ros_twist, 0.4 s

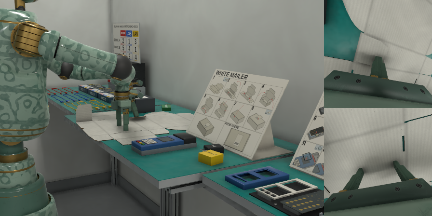R 465 -31 15, 0 0 -100, -6 -100 0, 86. L 585 97 30, 26 -21 -94, 1 -98 22, 0. Base. Camera -182 -1698 450, 44 88 -20, 89 -45 0

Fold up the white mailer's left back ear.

right_twist: {linear: {x: 0.000, y: 0.000, z: 0.000}, angular: {x: 0.00, y: 0.00, z: 0.00}}
right_gripper: {position: 0.086}
left_twist: {linear: {x: 0.003, y: 0.000, z: -0.004}, angular: {x: 0.00, y: 0.00, z: 0.00}}
left_gripper: {position: 0.000}
cmd_vel: {linear: {x: 0.000, y: 0.000}, angular: {z: 0.000}}
